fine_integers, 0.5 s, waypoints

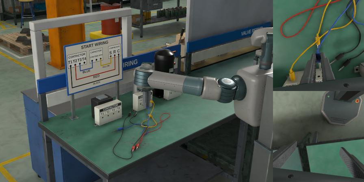R 343 -279 256, 0 0 -100, 0 100 0, 128. L 601 432 64, 0 1 -100, -27 96 1, 14. Base. Camera -1347 1407 1066, 84 -39 -38, -42 -91 0
34325,-27925,25592,-7,-31389,-21,12800,60135,43189,6411,4343,-31111,-87,1352,0,0,0

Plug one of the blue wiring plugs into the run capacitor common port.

34257,-27881,25624,-13,-31399,-34,12800,61268,43149,5910,4340,-31168,-44,0,-9,-6,-1
